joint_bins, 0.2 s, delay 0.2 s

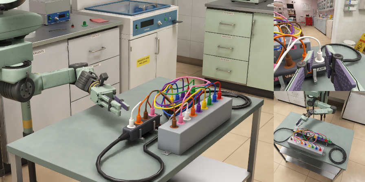R joints -93 85 78 141 143 37 -60, 736 53 964, 95 -28 -14, -28 -96 1, 26. Torso joints 530. Base. Camera 1684 -1161 1576, -55 76 -33, 81 59 1

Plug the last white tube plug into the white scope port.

105 150 107 131 93 112 130 105 130 128 128 128
